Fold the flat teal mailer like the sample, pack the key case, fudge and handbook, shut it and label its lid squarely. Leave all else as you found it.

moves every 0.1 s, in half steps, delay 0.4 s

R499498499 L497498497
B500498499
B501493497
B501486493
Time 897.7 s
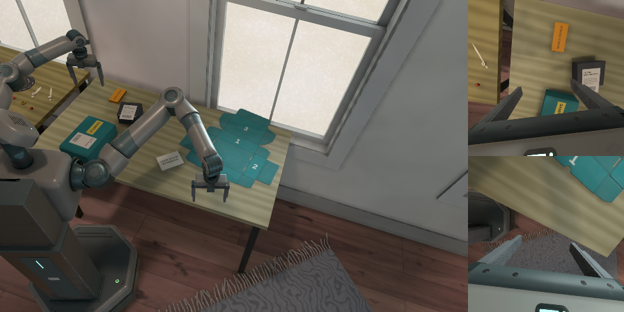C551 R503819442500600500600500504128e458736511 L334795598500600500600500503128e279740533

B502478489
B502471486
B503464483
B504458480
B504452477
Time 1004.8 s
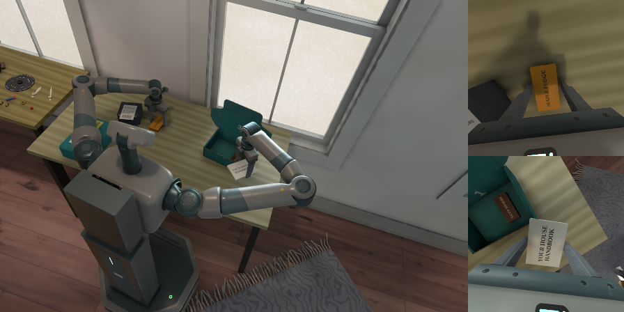C551 R543815486500600500546500411094e590751416 L424848584500600500593500462073e342770561

L500498500500500500496
hold
L498498499500500500496
L498498499
L498498499502500499496
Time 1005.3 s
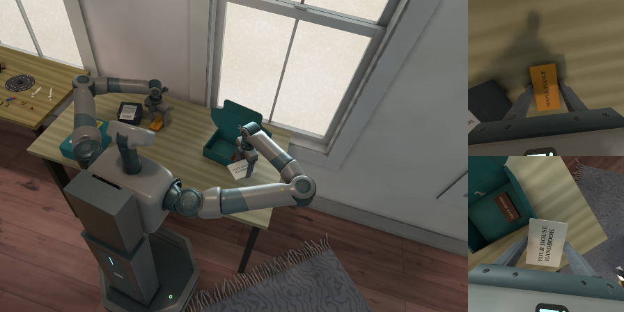C551 R543815486500600500546500411094e590751416 L424848584500600500593500462064e342770561

hold
L499498498500500500496
hold
L499498498500502500505
hold
hold
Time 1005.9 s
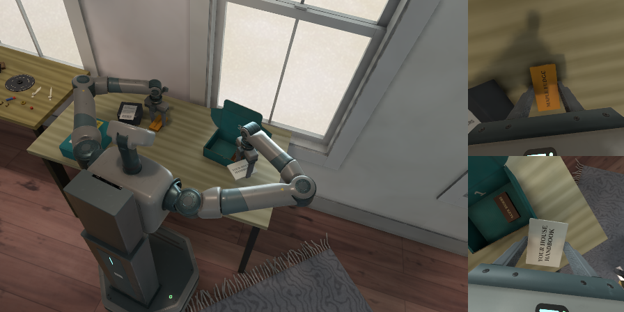C551 R543815486500600500546500411094e590751416 L424848584500600500593500462059e342770561

hold
hold
L498498499
L496498501
hold
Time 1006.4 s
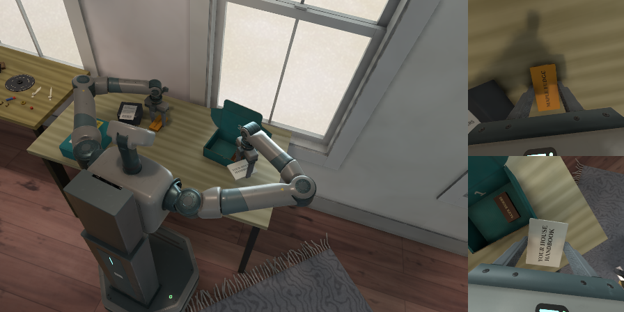C551 R543815486500600500546500411094e590751416 L424848584500600500592500461059e342770561

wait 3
L499464498e502476499
L506430492
L533412476
L561416453
L591438432500502500500
L610454420
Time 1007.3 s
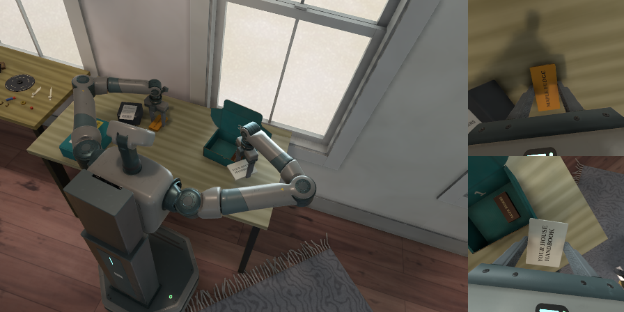C551 R543816486500600500546500411094e590751416 L423848584500600500592500461059e342769561

L618466413500504500500e608476520
L622470410e620476517
L623472408499504498500e622476512
L624472410499504498500e627478507
L627472415e634480501
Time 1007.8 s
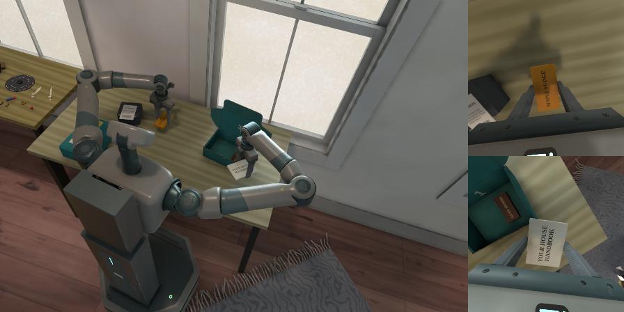C551 R543815486500600500546499411094e590752416 L435834576500600500592500461059e351761563

L629472423499504498500e636480494
L635472434
L639472443500504500500
L642470450
L643472454499504498500
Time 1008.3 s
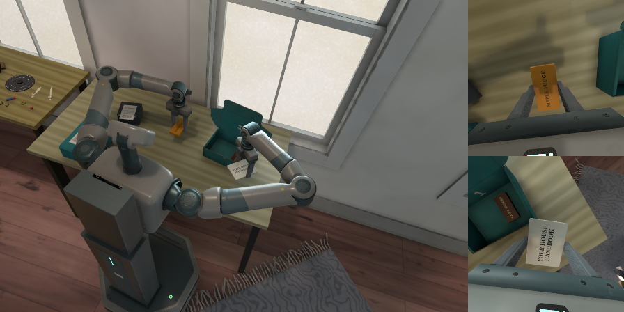C551 R543815486500600500546500411094e590751416 L460828559500600500591501459059e375756565

L644472458e643490454
L645472460501504498500e644492445
L645472460e644490435
L639476461501504498500e638498430
L609500468e610508441
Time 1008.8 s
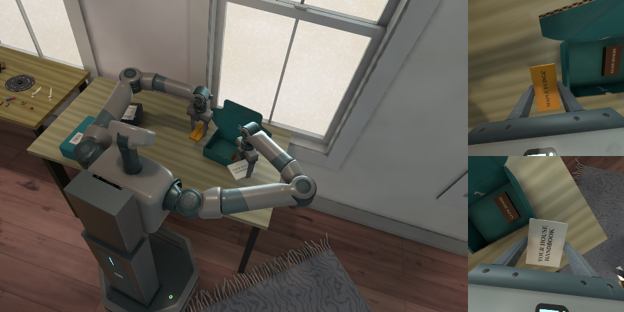C551 R543816486500600500546500411094e590751416 L488823547499600500590501457059e404753561

L575522478
L538528489
hold
L504506499
hold
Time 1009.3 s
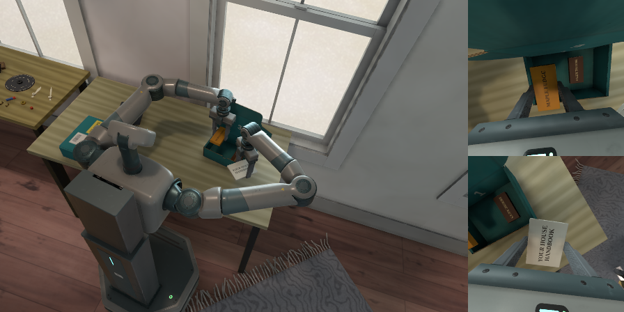C551 R543816486500600500546500411094e590751416 L517819539499600500589501455059e434752547

hold
hold
L498540501
L499580502
L499618502
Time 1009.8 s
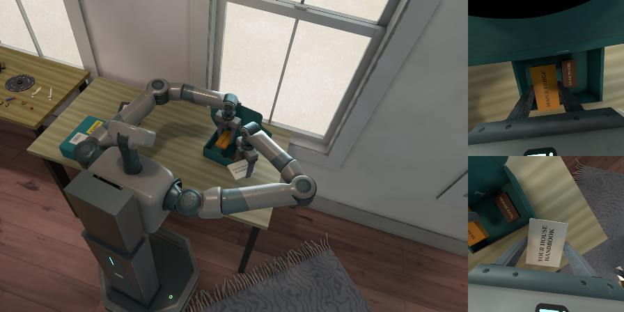C551 R543815486500600500546500411094e590751416 L521823538500600500589500454059e436754546

L498626501
L498604499500500500500e508560500
L495572497e506540498
L496536499e508524498
L498516499500500500514e503512497
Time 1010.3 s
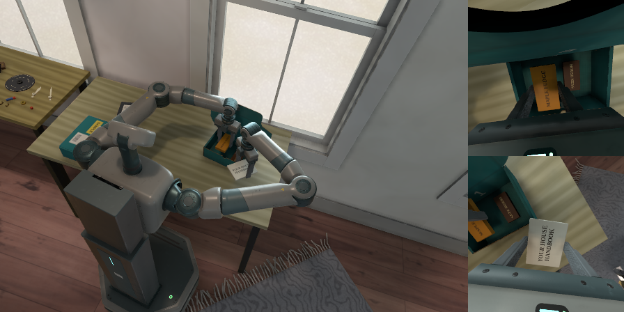C551 R543816486500600500546500411094e590751416 L521832539500600500589500454059e436760547

Le503504497
hold
hold
hold
hold
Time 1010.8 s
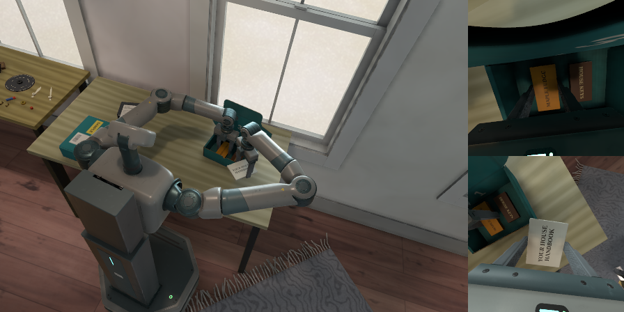C551 R543815486500600500546500411094e590751416 L521847539500600500589500454073e437769547

R492498517500476500500 L497452497
R487498535500452500500 L497408497
R483498549500432500500 L496368495
R480500554500426500500 L491358496
R481500556502424499500 L469370507
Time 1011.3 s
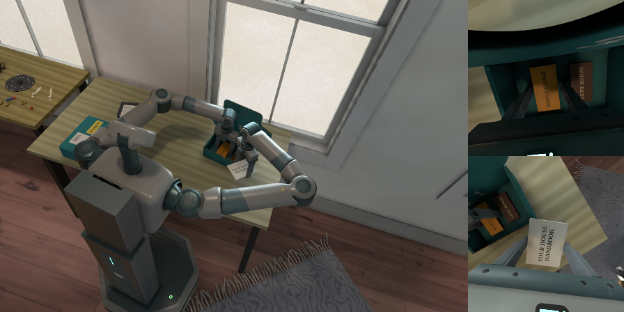C551 R543816486500600500546500411094e590751416 L521848539500600500589500454073e437768547

R481500556502424499500e488496560 L444390523e449436519
R481500558502424499500e486496560 L410426543e419454538
R479498558500422500500e486496560 L387458556e398474551
R481498558500422500500e484500561 L370480563e381490556
R481500558500422500500 L365490566e374498554
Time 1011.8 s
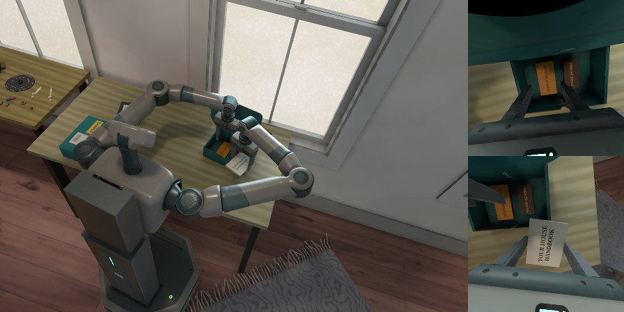C551 R540816496500600499580500441094e588751426 L519824539500600500589500454073e435757547

R481500556502422499500 L363494567e370498546
R481500556502422499500 L363494567
R481500556502424499500 L363494567
R481500556500424500500 L363494567
R481498556500422500500 L363496567
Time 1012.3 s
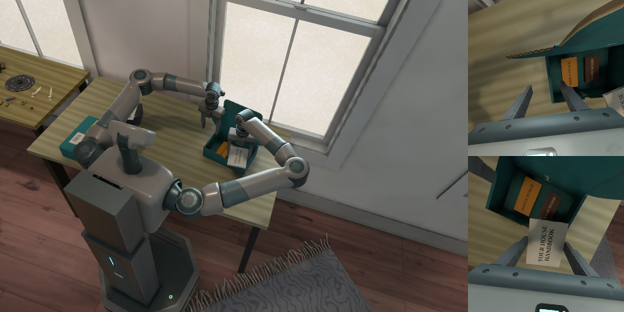C551 R537816507500600499599500490094e586750437 L497817550500600500589500454073e414750557

R483498555500422500500 L363496567e372506512
R483500555502422499500 L363494567
R483500555502422499500e476504553 L370494563
R481500556502422499500 L405496545
R483504555502426499500 L445498525
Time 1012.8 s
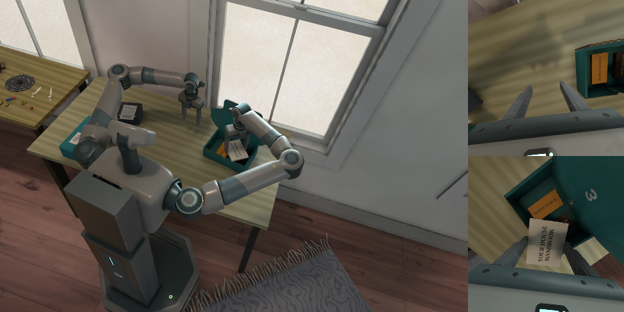C551 R533817520500600499589501546094e581752450 L468816565500600500589500454073e383751564

R486520544502440499500
R492538529500456500500
R494536516
R498522507500488500500
hold
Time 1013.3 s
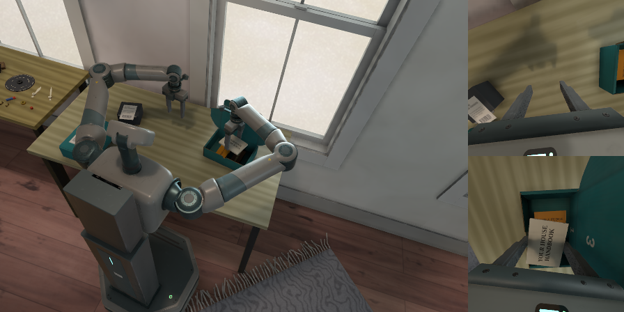C551 R530817530500600500558500581094e578753458 L451816574500600500589500454073e367752564

hold
hold
hold
hold
R498498499
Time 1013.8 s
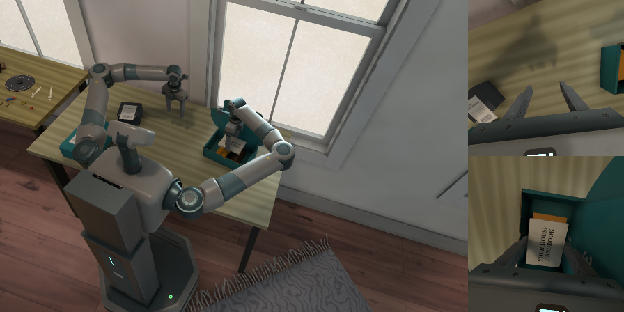C551 R530823533500600500545500589094e576756462 L451816574500600500589500454073e366752564

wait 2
R497530497500500500492
R497564497502500499500
R497594497502500499504e504548505
R499600498e500548508
R499584498
R498562499
R498534499
R498516499500500500512
